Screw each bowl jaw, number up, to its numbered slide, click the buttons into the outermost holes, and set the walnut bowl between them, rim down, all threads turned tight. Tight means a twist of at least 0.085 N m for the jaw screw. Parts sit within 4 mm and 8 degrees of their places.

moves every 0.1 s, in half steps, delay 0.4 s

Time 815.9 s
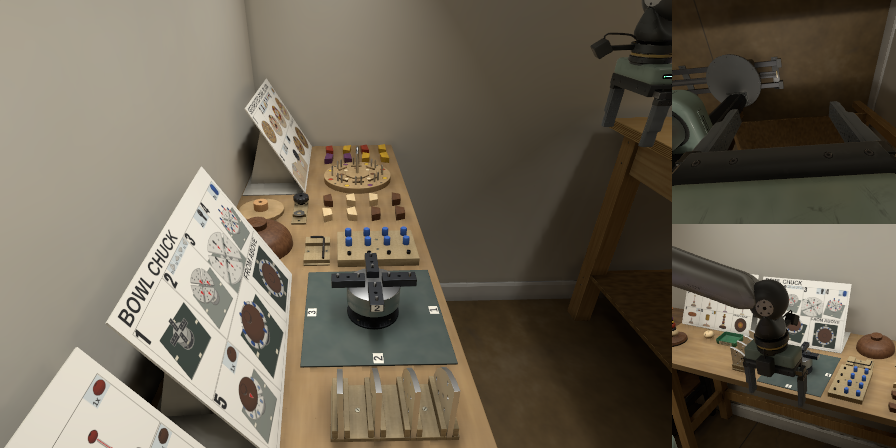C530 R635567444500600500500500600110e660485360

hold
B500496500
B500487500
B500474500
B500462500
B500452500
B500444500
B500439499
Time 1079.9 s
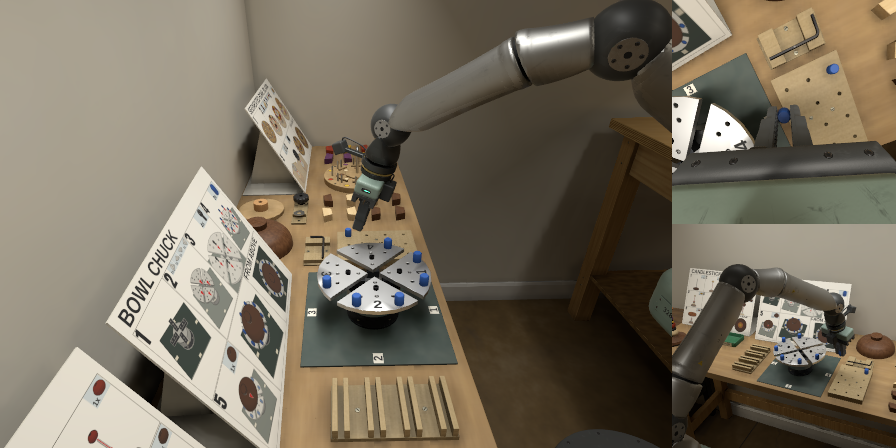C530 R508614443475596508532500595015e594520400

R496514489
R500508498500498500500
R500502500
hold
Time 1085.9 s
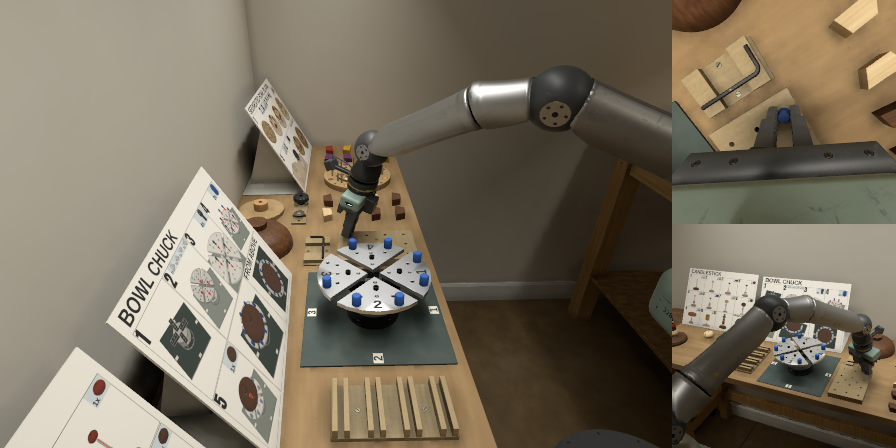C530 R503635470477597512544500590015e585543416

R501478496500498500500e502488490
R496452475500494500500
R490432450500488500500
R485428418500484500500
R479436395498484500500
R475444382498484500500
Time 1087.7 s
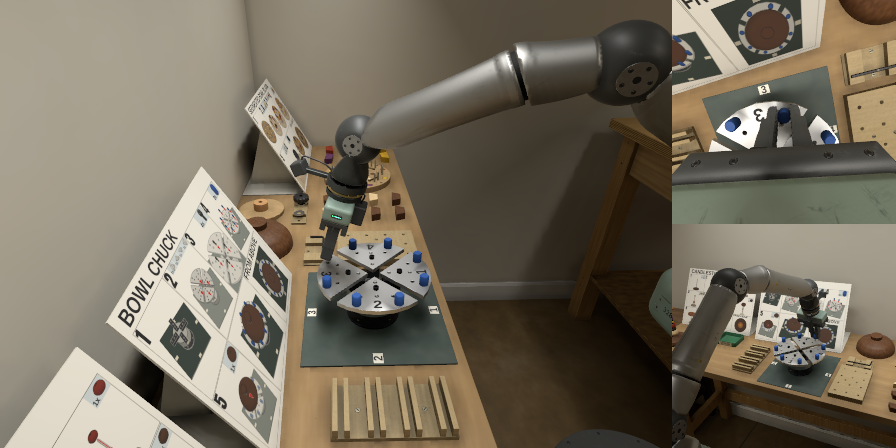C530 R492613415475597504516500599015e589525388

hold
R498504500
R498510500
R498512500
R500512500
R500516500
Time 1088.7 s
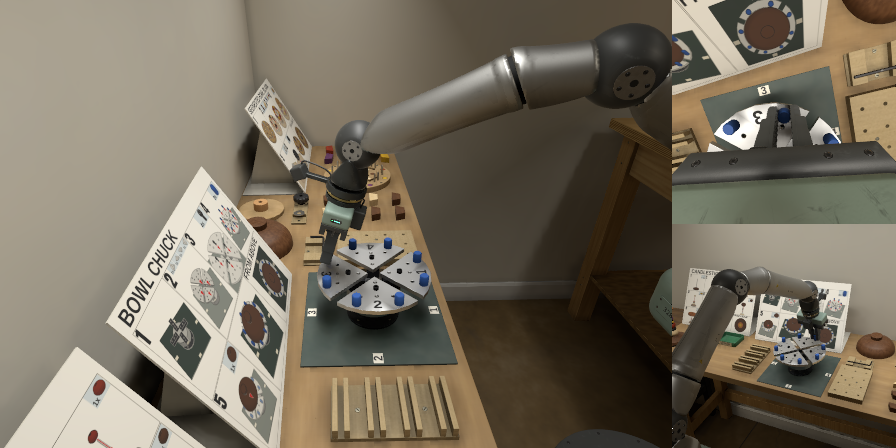C530 R492615415474597504516500599015e588526388

hold
R500508500
R500500500
R500498500
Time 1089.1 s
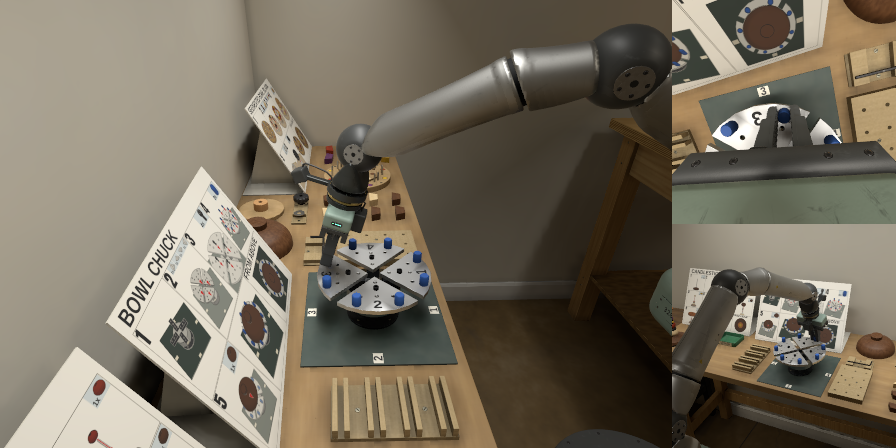C530 R492616415473596504516500599015e588526388

hold
R500496500
hold
hold
R500496500500500500513
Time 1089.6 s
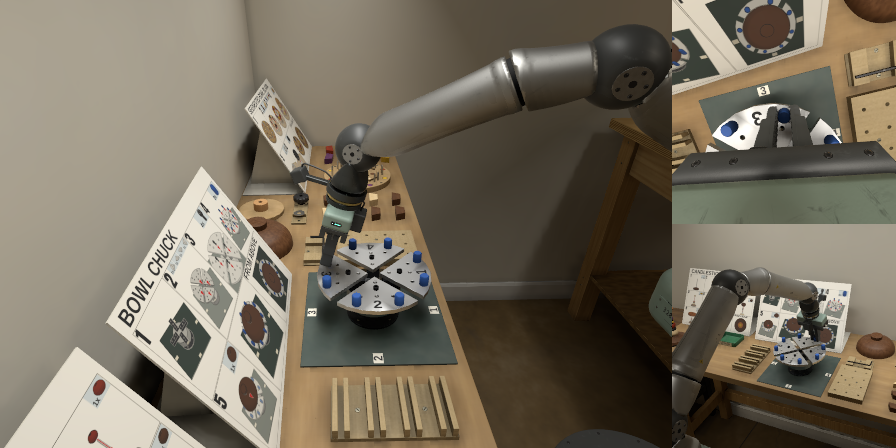C530 R492616415474597504516500599015e588527388

hold
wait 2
R500498500
R500488500
R495470507502500502500
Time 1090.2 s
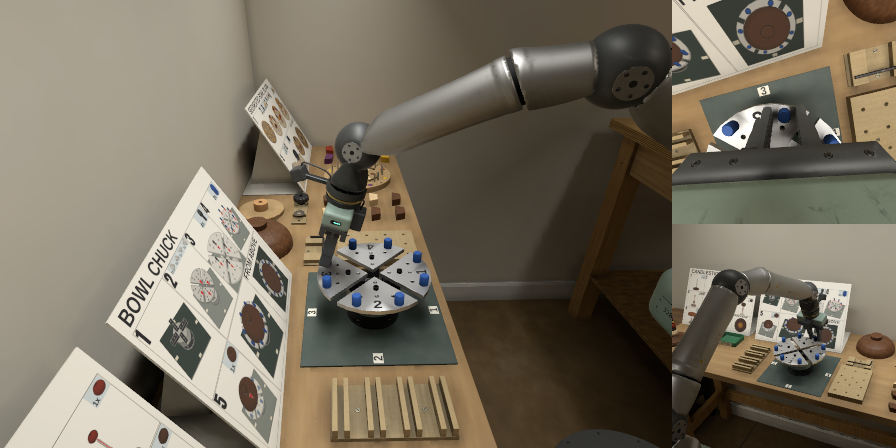C530 R492615415474597504516500599028e588526388

R487452516501502504500
R466456543504504515500e499502508
R440480579511508532500e490514521
R426506603515512543540
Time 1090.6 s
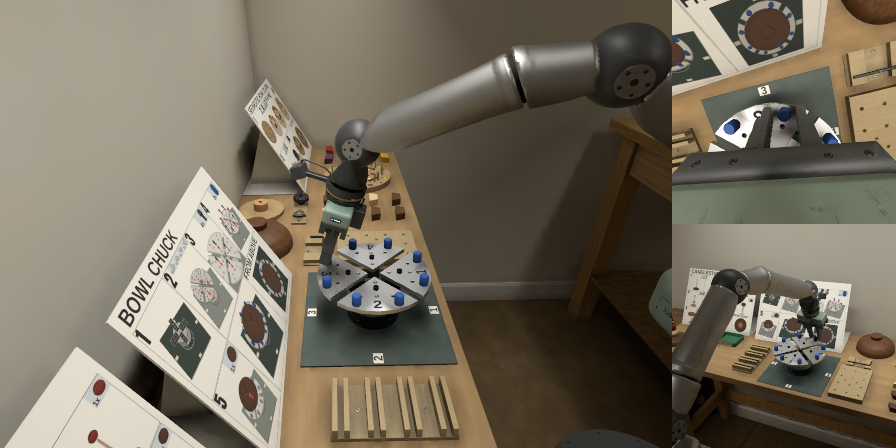C530 R492613415474596504516500599028e589526388

R426518611514512549540
R428524614515510553537
R431524618515510555500
R439522609513510555500
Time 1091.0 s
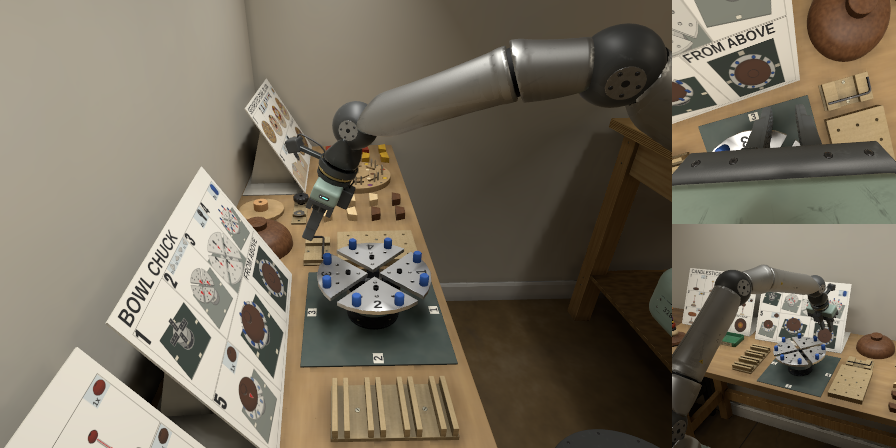C530 R482606427458590511521498598028e588527391

R446522594514508551500
R458518570511506540500
R471514542506504525500
R483508517502502514500
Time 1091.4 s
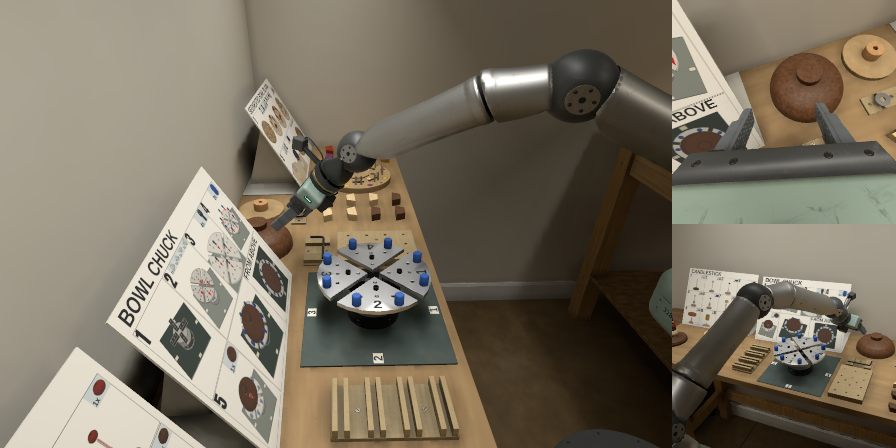C530 R466611452429566524529498596076e585535404

hold
hold
hold
hold
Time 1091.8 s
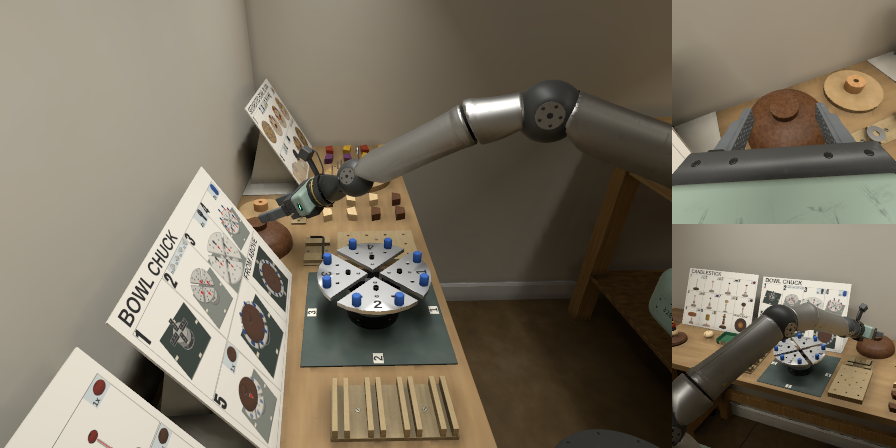C530 R458615465416545530534500594076e585549422

hold
R489510504
R476522508
R466534510
R463534514
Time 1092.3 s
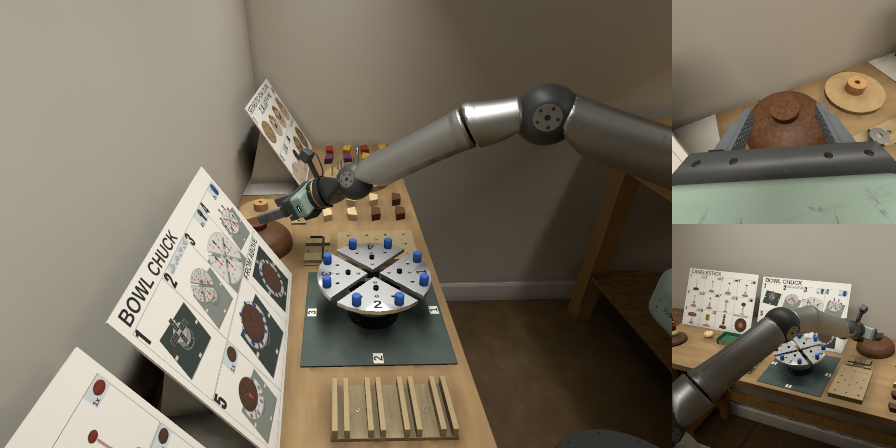C530 R457615465415544530534500594076e585551423

R467530513
R476520508
R485508504
R491504503
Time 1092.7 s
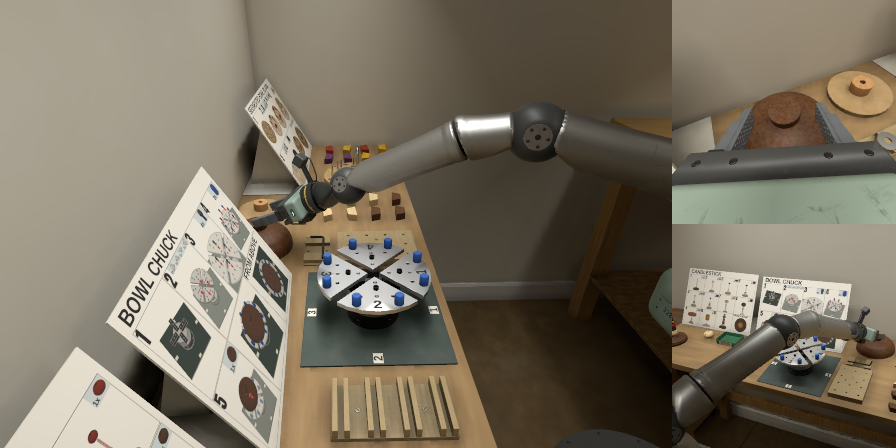C530 R453619467415544530534500594076e582560422

R496502499
hold
hold
R500500502502500500460
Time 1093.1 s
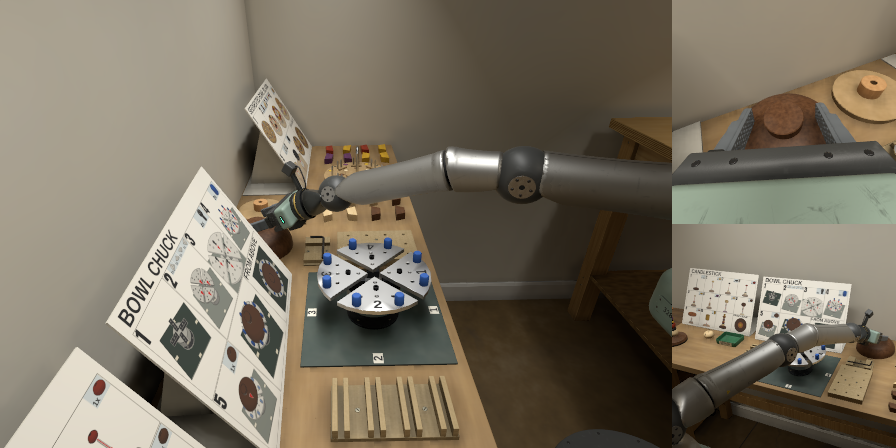C530 R447624469415544530534500594076e578577419

R500500502502500500460
R500500500500500500467
hold
hold
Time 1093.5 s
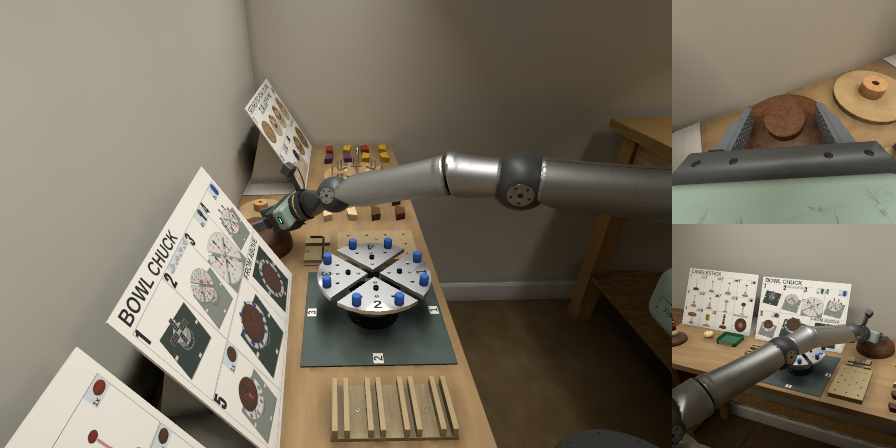C530 R447624469415544530534500594076e578579418

hold
R500494500
R500484500
R502456498
R508428499
R525400496
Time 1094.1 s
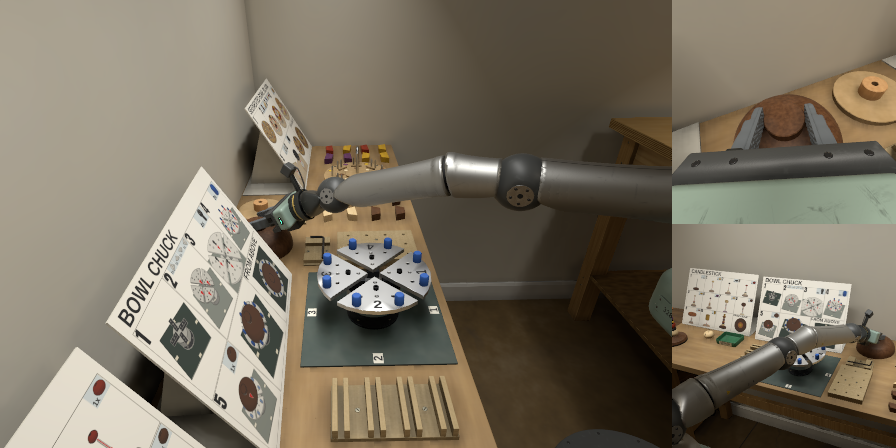C530 R447625469415544531534500594049e578579418

R542388491502500498500
R558386481
R569396475
R579406467502498498500
